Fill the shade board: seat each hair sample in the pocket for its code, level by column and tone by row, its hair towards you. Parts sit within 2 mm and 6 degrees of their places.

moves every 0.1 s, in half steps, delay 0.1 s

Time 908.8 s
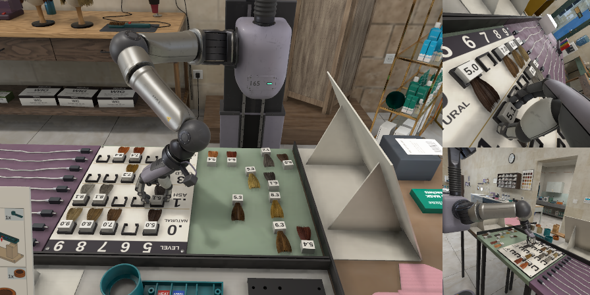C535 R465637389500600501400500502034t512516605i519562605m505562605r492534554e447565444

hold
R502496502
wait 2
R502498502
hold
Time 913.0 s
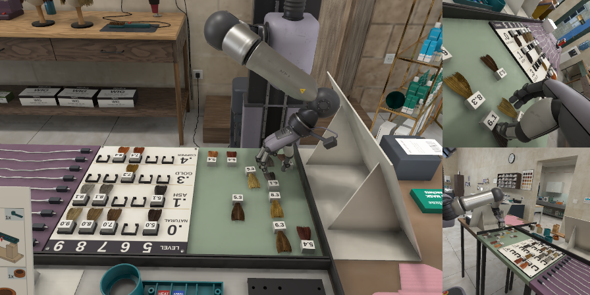C535 R539627407500600500400500494034t513516605i519562605m505562605r492534555e505553446

hold
hold
R502520502
R502540502
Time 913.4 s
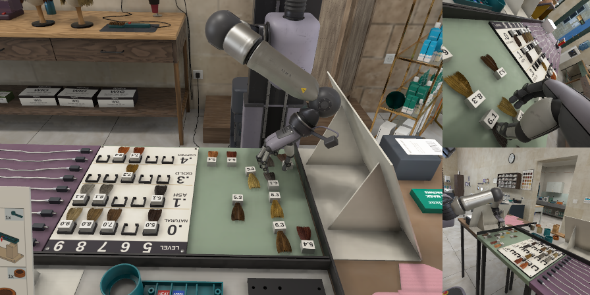C535 R539627407500600500400500494034t513516605i519562605m505562605r492534555e506553446

R502558502
R502562500
R502554500e508534487
R502540500t500506500i500496500m500496500
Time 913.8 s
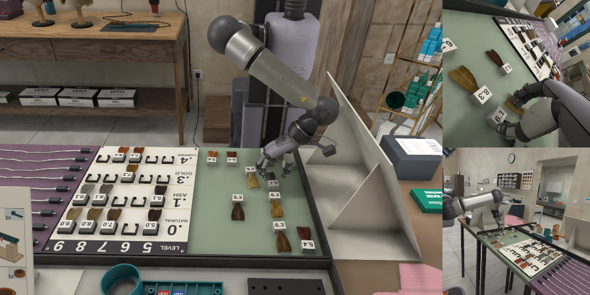C535 R539635407500600500400500494034t513516605i519562605m505562605r492534555e507557445

R500526502t500507500i500495500m500495500
R500514502m500495500
Rt500506499i500495500m500495500
Rt500501499i500495500m500495500
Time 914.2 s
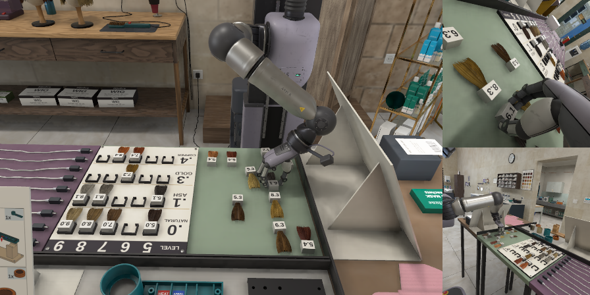C535 R539639407500600500400500494024t513521605i520558605m505558605r492534555e507560444

Rt500505498i500499499m500498499
Rt500508498i500499499r500500498
hold
Ri500498500m500498499r500500497
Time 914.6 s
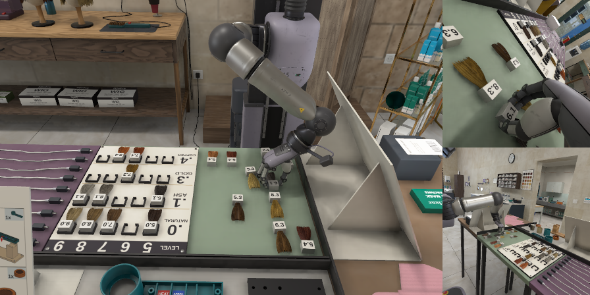C535 R539640407500600500400500494023t513522604i520558605m505558605r492534554e507560444

Rt501506499i500497500m500497499
hold
Rr500501498
R500500500
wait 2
R500490502
R500476502
